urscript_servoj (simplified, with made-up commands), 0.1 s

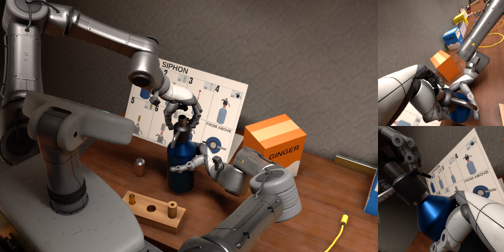R joints 83 9 -107 53 -139 -35 -49, 573 270 125, -58 77 -26, 80 60 1, 77, tips 10 -1 133, 25 94 136, 8 91 137, -10 96 132. L joints 109 81 -117 112 -93 32 -148, 581 256 263, 0 0 -100, -91 41 0, 50, tips 13 -18 133, 26 -84 136, 6 -83 136, -11 -47 60. Torso joints 811. Base. Camera -215 -567 1212, 54 54 -64, 72 -69 3
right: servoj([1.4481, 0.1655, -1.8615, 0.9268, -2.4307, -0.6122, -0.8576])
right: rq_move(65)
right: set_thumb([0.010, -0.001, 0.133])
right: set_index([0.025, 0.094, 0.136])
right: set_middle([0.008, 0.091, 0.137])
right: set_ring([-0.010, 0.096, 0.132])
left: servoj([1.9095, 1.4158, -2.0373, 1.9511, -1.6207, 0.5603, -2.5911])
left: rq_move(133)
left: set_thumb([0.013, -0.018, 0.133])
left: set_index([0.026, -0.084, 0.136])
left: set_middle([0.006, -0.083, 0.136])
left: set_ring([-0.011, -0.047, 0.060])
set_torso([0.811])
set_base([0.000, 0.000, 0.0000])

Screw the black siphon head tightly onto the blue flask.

right: servoj([1.4529, 0.1686, -1.8635, 0.9329, -2.4299, -0.6083, -0.8577])
right: rq_move(102)
right: set_thumb([0.001, 0.030, 0.131])
right: set_index([0.024, 0.075, 0.136])
right: set_middle([0.007, 0.066, 0.131])
right: set_ring([-0.010, 0.090, 0.132])
left: servoj([1.9399, 1.4231, -2.0278, 1.9591, -1.6192, 0.6025, -2.5489])
left: rq_move(96)
left: set_thumb([0.012, -0.010, 0.133])
left: set_index([0.026, -0.093, 0.136])
left: set_middle([0.007, -0.092, 0.136])
left: set_ring([-0.011, -0.044, 0.067])
set_base([0.000, 0.000, -0.0002])
